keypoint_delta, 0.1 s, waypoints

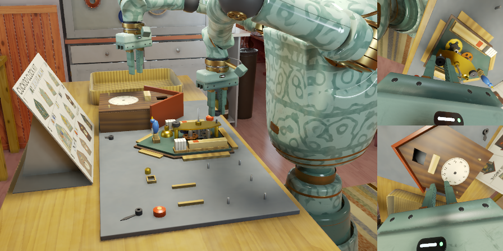R -174 301 1269, 0 100 0, -69 0 -73, 21. L 78 374 1068, 0 100 0, -87 0 -49, 22. Base. Camera 475, 0 36 93, 100 1 0

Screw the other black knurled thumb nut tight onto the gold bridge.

R501500499499499501499499501 L500508498520500511480500489 B500500500
